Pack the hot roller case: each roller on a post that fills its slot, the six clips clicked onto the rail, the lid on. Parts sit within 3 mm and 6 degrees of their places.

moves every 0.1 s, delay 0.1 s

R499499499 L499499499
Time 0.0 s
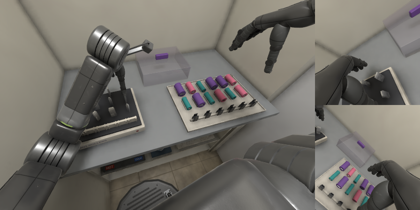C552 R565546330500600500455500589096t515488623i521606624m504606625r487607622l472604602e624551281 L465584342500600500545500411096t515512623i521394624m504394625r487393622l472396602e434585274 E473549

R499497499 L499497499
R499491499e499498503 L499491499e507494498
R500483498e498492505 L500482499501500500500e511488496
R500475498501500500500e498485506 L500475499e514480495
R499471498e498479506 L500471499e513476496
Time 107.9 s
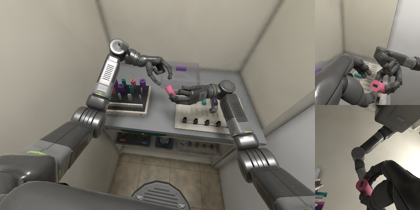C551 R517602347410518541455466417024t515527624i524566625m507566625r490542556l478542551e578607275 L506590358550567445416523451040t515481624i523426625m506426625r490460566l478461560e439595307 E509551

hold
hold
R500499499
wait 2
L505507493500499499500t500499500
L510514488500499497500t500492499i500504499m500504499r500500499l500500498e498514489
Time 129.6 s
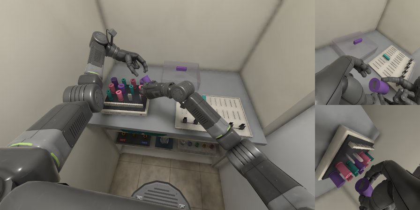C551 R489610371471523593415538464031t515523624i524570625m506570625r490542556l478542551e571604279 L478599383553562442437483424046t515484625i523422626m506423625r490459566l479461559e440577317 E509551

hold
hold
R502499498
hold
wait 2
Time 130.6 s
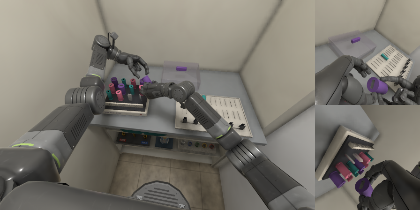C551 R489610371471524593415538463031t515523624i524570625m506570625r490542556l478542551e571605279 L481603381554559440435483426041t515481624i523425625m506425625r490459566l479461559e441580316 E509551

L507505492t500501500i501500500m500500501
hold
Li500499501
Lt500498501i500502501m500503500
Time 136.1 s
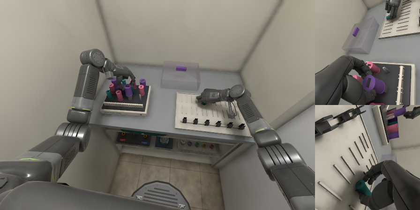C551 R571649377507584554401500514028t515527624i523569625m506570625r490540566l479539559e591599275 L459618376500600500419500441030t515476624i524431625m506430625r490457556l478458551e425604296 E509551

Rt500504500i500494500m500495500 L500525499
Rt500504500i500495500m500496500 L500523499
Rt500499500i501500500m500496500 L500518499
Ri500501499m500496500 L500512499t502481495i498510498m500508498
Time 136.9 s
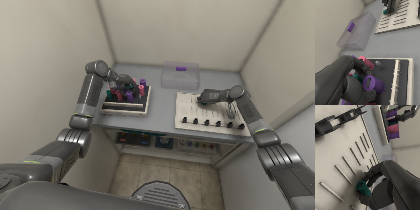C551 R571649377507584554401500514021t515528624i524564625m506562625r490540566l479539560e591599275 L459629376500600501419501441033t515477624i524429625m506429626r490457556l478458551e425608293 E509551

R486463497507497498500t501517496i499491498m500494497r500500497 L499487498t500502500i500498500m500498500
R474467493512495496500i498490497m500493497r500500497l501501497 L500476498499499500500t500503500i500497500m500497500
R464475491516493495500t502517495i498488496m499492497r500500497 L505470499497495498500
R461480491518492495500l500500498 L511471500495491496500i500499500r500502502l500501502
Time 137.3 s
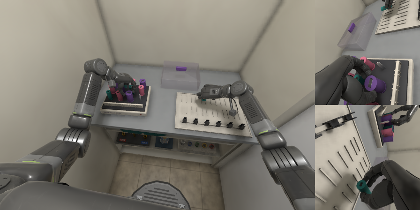C551 R564637376508578562400502510018t514530624i524564626m506562625r490540562l479540556e594601270 L458624375500600500420500440039t515480624i524426625m506426626r490457556l478458551e425606295 E509551

R460484492519492495500t503519494i499487496m499491496r500500497l500500498 L515476500493488495500r500501504l500501503
R460485492519492496500t503520493i498487496l500500498 L517479500492487495500i499500500r500503505l501502506
R459485492519492495500r500501497l500501498 L516481500492486495500r500501506l500500504
R460485492519492495500t504522493i498487496l500501498 L517481499492486495500l500500502
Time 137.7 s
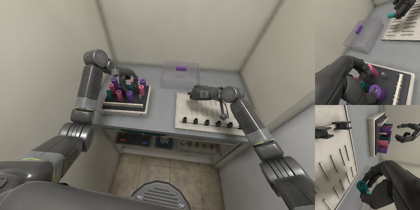C551 R550630374505561579400507501017t514530624i524563626m505561625r490540559l479540553e593607265 L464616375507599491430499429040t515481624i524426625m506425626r490459560l478460555e430604298 E509551

R460485492519491495500i498486495m500491496r500501498 L516481499492487495500r500499504l500500502
R460485492519491495500t504523492i498485495m500490496r500501498l500501499 L516481499492487495500r500500502e518495509
R460485493519492495500l500501499 L516481500492487495500r500500502e517494508
R460485493519492495500t504524491r500501499 L517481499492486495500l501500501e512493508
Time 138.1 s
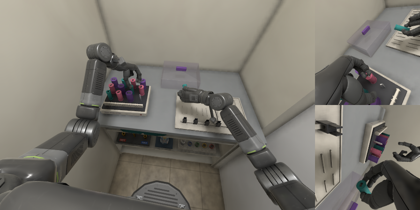C551 R534624372499539592401515492017t514530624i524563626m506561625r490542557l478541551e589611262 L470609375516597483443495418040t515481624i524426625m506425626r490459565l478460558e436602302 E509551

R461485493519492495500r499502499 L516481499492487495500r500500501l501500501e504491508
R460486493519492495500 L516482499492487495500e504492507
R460485493519492495500 L516482499492487494500l500500501e503492508
R460485493519491495500 L517482498492486495500l500501501e502491507
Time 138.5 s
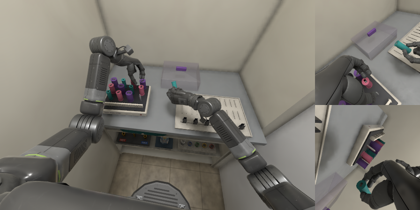C551 R519618370491516598404524487017t514531624i524563626m506561625r490543556l478542551e584613261 L477602375526594476457489410040t515481624i524426625m506425626r490459566l479460559e438599304 E509551

R462485494519491495500 L516482498492486495500e499490508
R461485494519492495500 L516481498492486495500e499489508
R462486494518492495500i497484494 L516482499492487494500e503491508
R463486494517492495500 L515482499493488495500e504491507
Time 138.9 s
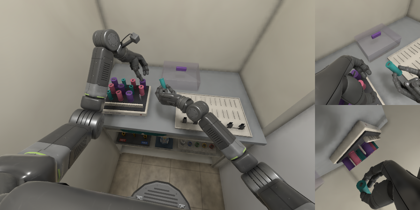C551 R504612368481493598407534484017t514531624i524563626m506561625r489543556l478542551e581613264 L483596375537589472473481405040t515481624i524426625m506425626r490460566l479461559e437595307 E509551

R476489496512495497500 L511488499495492497500e503493505
R489495497
hold
L500499498
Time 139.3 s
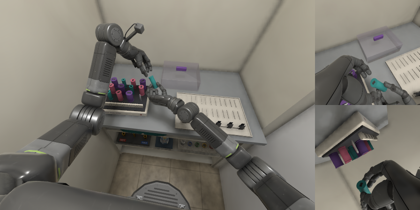C551 R496609367475481595409540484017t514531624i524563626m506561625r489543556l478542551e580612267 L487592375543586471481477405040t515481624i524426625m506425626r490460566l479461559e438593308 E509551

hold
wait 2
R502498499 L501499498
hold
hold
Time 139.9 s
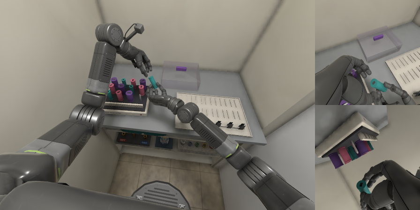C551 R496608367475481595409539484017t514531624i524563626m506561625r489543556l478542551e580612267 L487592375543586471481477405040t515481624i524426625m506425626r490460566l479461559e438594308 E509551

hold
L506508501496502499500t500497500i500503500m500504499e499496503
Rt505523492i497483494 L511517503492504498500t500495500i500505500m500506499e499492506
L511520501492504499500m500505500e499495503
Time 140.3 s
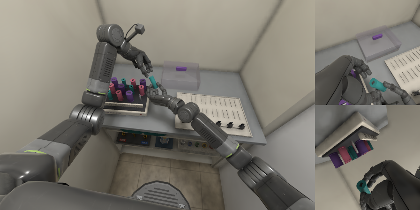C551 R496608367475481595409539484017t514531624i524563626m506561625r489543556l478542551e580612267 L489595375543584466479473406035t515479624i524428625m506428625r490460566l479461559e438593309 E509551

L508514498t500498500i500501500m500501500
L504507496t501490498i500505499m500504499r500500499l500499499
Lt500499500i500501500m500501500r500501500l501500500
L501499498t501491498i500505499m500505499r500500499l500500499
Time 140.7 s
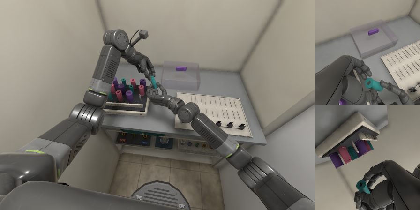C551 R496608367475481595409539484017t515530624i524563626m506561625r489543556l478542551e580612267 L491599374542582462477469408024t515472623i524433625m506432625r490460565l479461559e438593309 E509551

Lt501489497i499506499m500507498r500500497l501500497
Lt502481495i499510498m500510497
Lt502481493i499510497m500510496r500500497
Lt502482494i499510497r500500497l501500498
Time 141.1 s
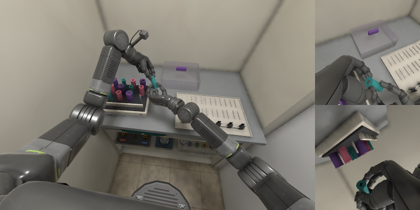C551 R496608367475481595409539484016t516530624i524563626m506560625r489543556l478542551e580612267 L491599374542582462477469408017t516468623i524435625m506436624r490460562l479461556e438593309 E509551

Rt503518494i498487495m500494497 Lt502481493i498512496m499511496l500500498
Rt501506499i499496499m500498499 Li498512497r500500497l500500498
R500500498t500499500i500501500m500501500 Lt502480493r500500497l500500498
R501500498t500499500i500501500m500502500 Ll500499498
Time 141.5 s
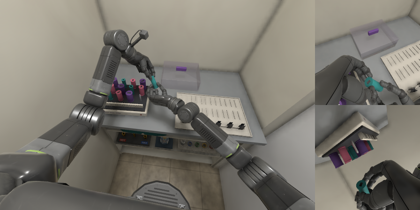C551 R496608367475481595409539484018t516529625i524564626m506560624r489543556l478542551e580612267 L491599374542582462477469408017t516468623i523436625m505436624r490460560l479461554e438593309 E509551

R501501498t500501500m500501500 L500498499
R503503495t500500499m500501500 L498494501r500499498l500499499
R505506492t500497500i500503500m500504501 L495489503
R508511488t500491500i499509500m500510501r500499502l500500502 L491482507
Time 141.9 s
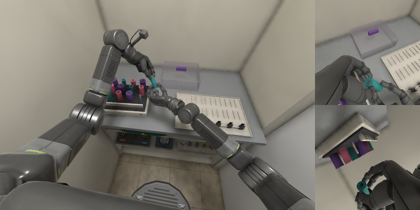C551 R497610366475481595409539484021t515528624i524566626m506563625r489543556l478542551e581612266 L490598375542582462477469408017t516468623i523436625m505437624r490459557l478459552e438592309 E509551

R510513486t500492500m500510500r500498506l501498505 L490479508501501500500r499499499l500499499
R515510483499503500500t500495500i499505500r500498504l501497505 L490486505504506501500
R520504481498506500500t500499500r500498506l501498505 L493497500507512503500
R525501480497509500500m501501500r500499505l500500503e485527456 L494505497510516504500r500498499
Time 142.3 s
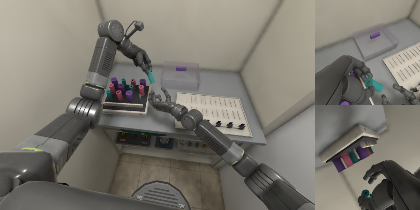C551 R502614360478482596409539486038t515520624i523574626m506572625r490541561l478539556e583616258 L487593377538585463471473408017t516468623i523436625m505437624r490459556l478458551e436588311 E509551

R526499481497510499500i500499500l500500503 L494507496511517504500
R527500481497510499500 L494507496511516504500
R527500481497510500500r500500501 L494507496511516504500
R527500482497510500500l501500501 L495507496511517504500
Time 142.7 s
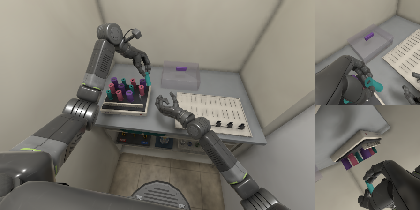C551 R512614354490487599408540496037t515520624i523573626m507573625r490540565l478539559e579623243 L484596377526591468453483413017t516468623i523436625m505437624r490457556l478458551e433589311 E509551

R526499482497510500500 L495507496511517504500
R526500482497510500500 L494507496511517504500
R526500481497510500500e487507468 L494507496511516504500
R526500481497510500500e486506469 L494508496511516504500
